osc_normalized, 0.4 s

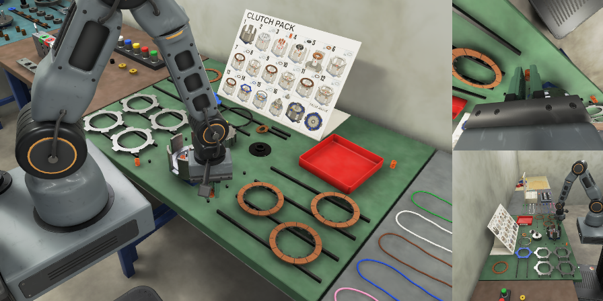R 339 -95 57, 0 0 -100, -83 55 0, 12. Base. Camera -58 -631 703, 50 60 -62, 77 -64 -1

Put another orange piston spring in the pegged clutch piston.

[0.074, 0.433, 0.334, 0.003, -0.007, -0.297, 0.83, 0.000, 0.000, 0.000]
